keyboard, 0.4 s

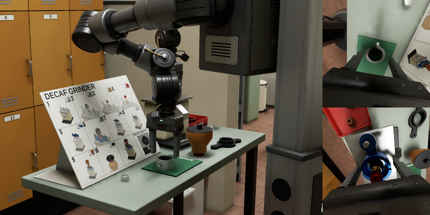R 24 326 1757, 0 100 0, 77 0 -64, 92. L 12 450 1427, 0 100 0, -84 0 55, 75. Base. Camera 510, 0 21 98, 100 0 0

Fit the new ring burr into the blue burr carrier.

R> r19 s1 L> d1 f5 s2
